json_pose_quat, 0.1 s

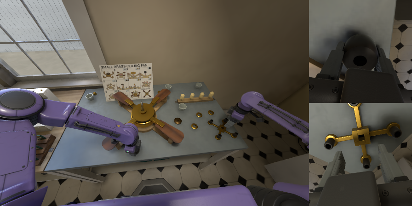R 435 -511 103, 0 -1 -100, 72 -69 0, 61. L 347 94 25, 0 0 -100, -97 24 0, 55. Base. Camera 129 -7 676, 66 -6 -75, -9 -100 0
{"right": {"position": [0.435, -0.511, 0.103], "rotation": [0.002, 0.920, 0.391, -0.003], "gripper": 0.061}, "left": {"position": [0.347, 0.094, 0.025], "rotation": [0.002, 0.615, -0.789, -0.001], "gripper": 0.055}, "base": [0.000, 0.000, 0.000]}

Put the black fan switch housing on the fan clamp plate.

{"left": {"position": [0.347, 0.094, 0.028], "gripper": 0.045}}
